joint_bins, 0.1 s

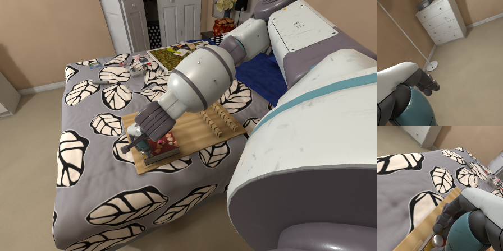R joints -36 107 40 138 32 -70 101, 548 -330 773, -2 -2 -100, 94 -33 -2, 25, tips 21 35 154, 34 81 155, 9 80 154. L joints 90 44 -23 105 49 -104 27, 788 338 1075, 0 0 -100, -100 0 0, 119, tips 22 14 152, 30 -130 154, 6 -130 154. Torso joints 351. Base. Head -60 45. Camera 200 -71 1303, 35 -61 -71, -87 -50 0

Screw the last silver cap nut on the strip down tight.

134 121 123 125 134 148 95 55 128 128 128 128 128 128 128 128 128 128 128 128 128 128 128 128 255 128 128 128 128 128 128 128 128 128 128 128 128 128 128 128
